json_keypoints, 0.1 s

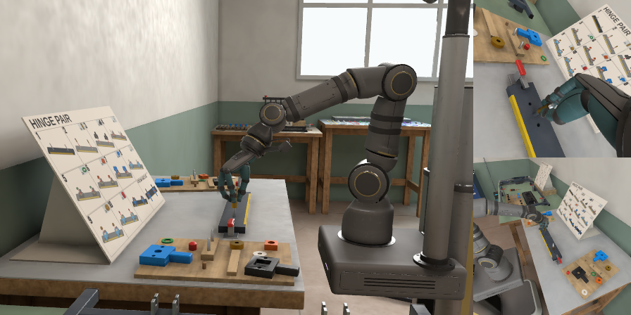R 408 154 64, 1 5 -100, 86 50 3, 5, tips 13 28 104, 20 43 106, 5 46 105. Base. Camera 336 1143 327, 7 -98 -17, -100 -7 2
{"arm": {"points": [406.9, 147.8, 184.2, 396.9, 147.6, 64.0, 418.2, 159.9, 64.7], "thumb": [12.7, 27.6, 104.3], "index": [19.9, 43.2, 105.8], "middle": [5.1, 46.4, 104.9]}, "base": [0.0, 0.0, 0.000]}

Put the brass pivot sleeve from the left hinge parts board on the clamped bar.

{"arm": {"points": [406.8, 148.3, 176.9, 398.9, 149.3, 56.8, 416.2, 159.3, 57.4], "thumb": [14.9, 36.6, 101.9], "index": [19.3, 41.3, 104.2], "middle": [4.9, 43.5, 103.6]}}
